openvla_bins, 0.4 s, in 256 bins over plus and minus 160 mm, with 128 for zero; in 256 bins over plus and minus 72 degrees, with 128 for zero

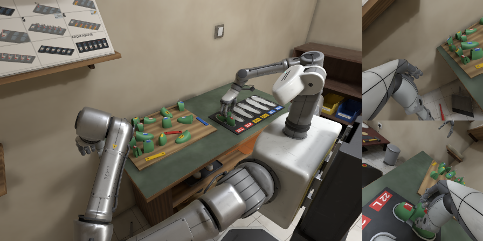R 283 -41 1288, 2 83 56, -81 34 -48, 29, tips 15 28 134, 26 73 135, 7 73 135, -11 46 60. L -287 130 739, 3 83 56, 70 38 -60, 104, tips 9 10 133, 25 -112 135, 7 -113 135, -11 -113 131. Base. Camera 761, -3 -83 -56

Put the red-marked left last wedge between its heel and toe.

129 144 139 128 128 128 35 128 128 128 128 128 128 128 128 128 128 128 128 128 128 128 128 128 128 255 128 128 128 128 128 128 128 128 128 128 128 128 128 128 128
